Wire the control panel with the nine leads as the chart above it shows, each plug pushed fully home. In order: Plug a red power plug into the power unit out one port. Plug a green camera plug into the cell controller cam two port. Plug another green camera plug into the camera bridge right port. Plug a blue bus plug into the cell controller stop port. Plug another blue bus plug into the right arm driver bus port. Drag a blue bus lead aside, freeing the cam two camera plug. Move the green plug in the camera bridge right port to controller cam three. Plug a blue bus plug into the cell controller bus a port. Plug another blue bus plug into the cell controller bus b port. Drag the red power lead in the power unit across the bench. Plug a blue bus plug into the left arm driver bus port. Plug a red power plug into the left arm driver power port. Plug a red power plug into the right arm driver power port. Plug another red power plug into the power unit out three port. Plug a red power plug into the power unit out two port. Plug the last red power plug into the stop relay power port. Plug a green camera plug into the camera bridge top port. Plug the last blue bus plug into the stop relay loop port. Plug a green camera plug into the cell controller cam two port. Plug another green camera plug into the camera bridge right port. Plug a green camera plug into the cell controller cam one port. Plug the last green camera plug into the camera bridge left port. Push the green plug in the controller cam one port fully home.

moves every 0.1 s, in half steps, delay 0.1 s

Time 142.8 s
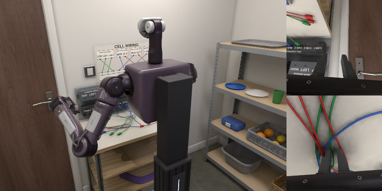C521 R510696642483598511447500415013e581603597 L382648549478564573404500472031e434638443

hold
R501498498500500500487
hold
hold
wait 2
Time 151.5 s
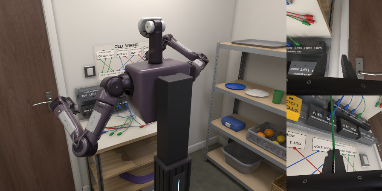C521 R496591649434570528461500408003e599575596 L382648549478564573404500472031e434638443

hold
hold
hold
hold
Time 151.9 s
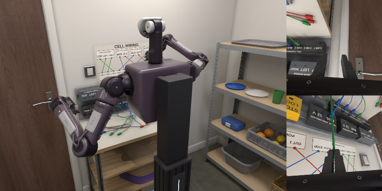C521 R496591649434570528461500408003e599575596 L382648549478564573404500472031e434638443

hold
hold
hold
hold
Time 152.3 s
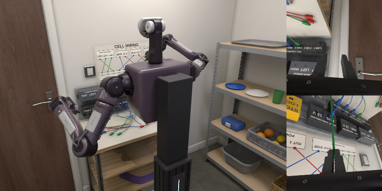C521 R496591649434570528461500408003e599575596 L382648549478564573404500472031e434638443

hold
R502498485502492501500
R502496471502482501500
R504496459500474500500e513492493
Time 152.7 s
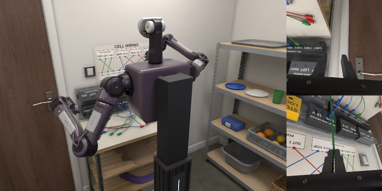C521 R496591647433569525465500406003e600575595 L382648549478564573404500472031e434638443

R505496450500468500500e514488492
R504496443500464500500e510492494
R505496441500464500500
R503496440500462500500e506490497
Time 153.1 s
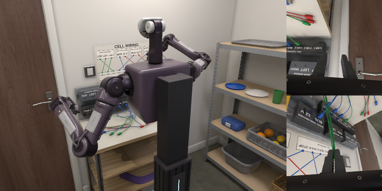C521 R497590637429569509488500401003e603573593 L382648549478564573404500472031e434638443

R503498437500462500500e504488497
R500496438500462500500e500484500
R496496436500462500500e493476501
R487498433498462499500e484478507
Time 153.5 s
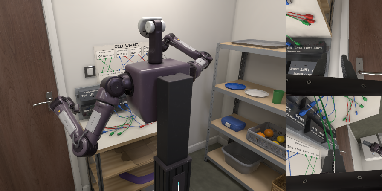C521 R497590624429569488517501401003e604570592 L382648549478564573404500472031e434638443

R479500431499462497500e480476512
R473502430501462498500e473472512
R468502430501462498500e466474516
R466502429502462497500e458472518
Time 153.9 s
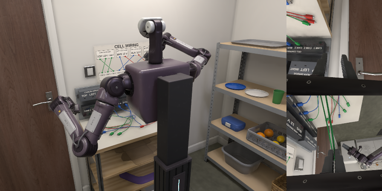C521 R492590609436570469545501411003e598564594 L382648549478564573404500472031e434638443

R466502429502462497500e454472518
R467502427502462497500e453468515
R466502429503464499500e449470513
R466502429503464499500e442474514
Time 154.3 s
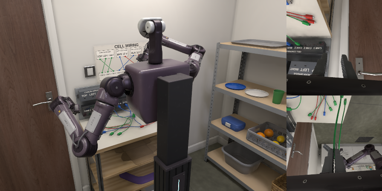C521 R485591593450572453568500427003e588558597 L382648549478564573404500471031e434638443

R469504428501462498500e435478514
R469504432504462497500e430474511
R467506436504464497500e428470506
R469510441504464497500e429460497
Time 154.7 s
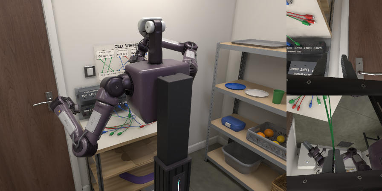C521 R477592578466574442586501449003e574552599 L382648549478564573404500472031e434638443

R470516451505464498500e425458491
R470518458505462498500e420462488
R471522461505464498500e416466483
R472522464507464499500
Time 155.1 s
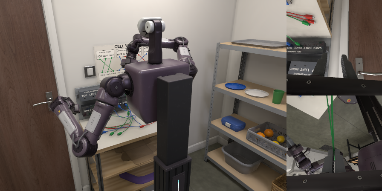C521 R470596568485577438597500476003e557543596 L382648548478564573404500471031e434638443

R472522464506464501500
R473522467506466501500
R476520469506468501500
R482514474504474500500
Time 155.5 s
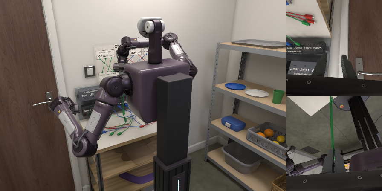C521 R463601560501580440600500503003e540537589 L382648548478564573404500471031e434638443

R488512480504480500500
R495506488
hold
R504498500500500500500
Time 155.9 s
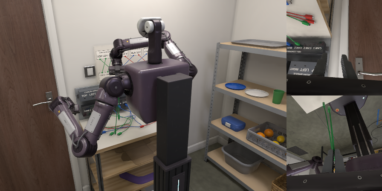C521 R460604557509581442599500515003e534535585 L382648548478564573404500471031e434638443

hold
hold
hold
hold
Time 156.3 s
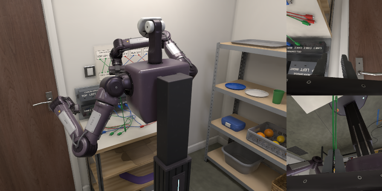C521 R460603557509581442599500515003e534535585 L382648548478564573404500472031e434638443

hold
hold
hold
hold
